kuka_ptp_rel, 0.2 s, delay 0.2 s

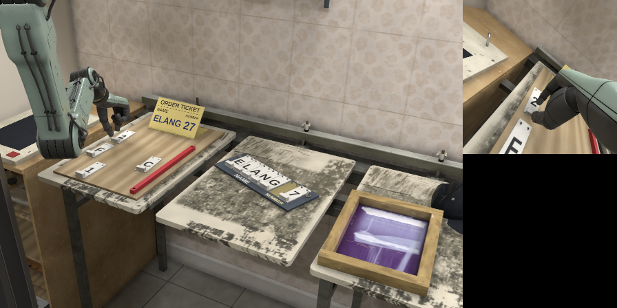R joints -85 8 93 -19 -67 32, 161 558 59, 3 5 -100, 58 82 6, 8, tips 19 37 148, 21 76 150, 8 52 90, -13 48 79. Torso joints 726. Base. Camera 294 -1087 800, 15 87 -46, 99 -16 1

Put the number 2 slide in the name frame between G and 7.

PTP_REL {A1 -0.05, A2 -0.15, A3 -1.45, A4 -0.29, A5 1.50, A6 0.66}
GRIP(5.3)
SET_thumb({thumb_x 0.9, thumb_y 2.2, thumb_z 0.0})
SET_index({index_x 0.6, index_y -1.4, index_z 0.2})
